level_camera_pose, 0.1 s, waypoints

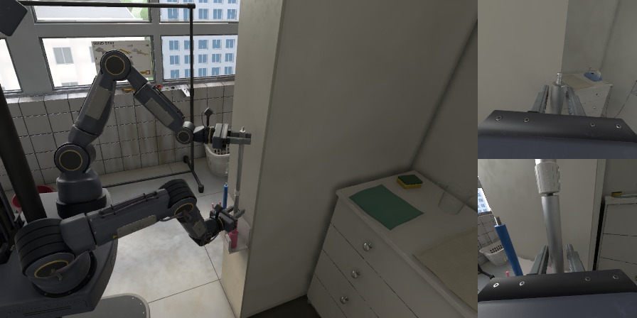R 65 905 995, 64 9 76, 76 0 -65, 32. L 73 551 980, 100 0 -6, -6 0 -100, 32. Base. Camera 1715, 4 55 84, 100 -7 0
R516726499564509576576500435032 L518638495600500494494500400032 B500500500

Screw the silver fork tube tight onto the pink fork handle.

R518726496597509522522500402032 L517637498576500565565500424032
